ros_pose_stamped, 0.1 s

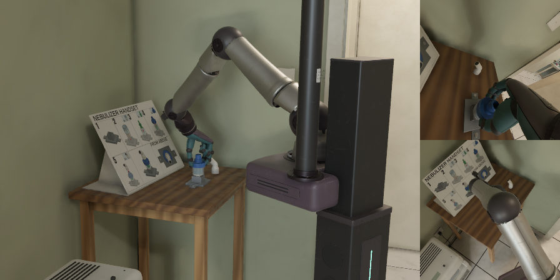R 622 -57 80, 0 0 -100, -1 -100 0, 44, tips 15 14 125, 24 72 125, 7 73 125, -10 42 56, -22 42 51. Camera -920 1175 589, 75 -63 -21, -64 -77 1
pose: {position: {x: 0.6224, y: -0.0567, z: 0.0799}, orientation: {x: 1.000, y: -0.006, z: -0.001, w: 0.001}}
gripper: {position: 0.0437}
thumb: {thumb_x: 0.0155, thumb_y: 0.0137, thumb_z: 0.1246}
index: {index_x: 0.0241, index_y: 0.0719, index_z: 0.1253}
middle: {middle_x: 0.0066, middle_y: 0.0729, middle_z: 0.1254}
ring: {ring_x: -0.0104, ring_y: 0.0421, ring_z: 0.0559}
little: {little_x: -0.0219, little_y: 0.0417, little_z: 0.0508}

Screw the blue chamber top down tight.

pose: {position: {x: 0.6193, y: -0.0576, z: 0.0792}, orientation: {x: 0.957, y: -0.289, z: -0.005, w: -0.001}}
gripper: {position: 0.0288}
thumb: {thumb_x: 0.0159, thumb_y: 0.0334, thumb_z: 0.1215}
index: {index_x: 0.0231, index_y: 0.0625, index_z: 0.1235}
middle: {middle_x: 0.0063, middle_y: 0.0647, middle_z: 0.1231}
ring: {ring_x: -0.0106, ring_y: 0.0423, ring_z: 0.0557}
little: {little_x: -0.0212, little_y: 0.0409, little_z: 0.0516}
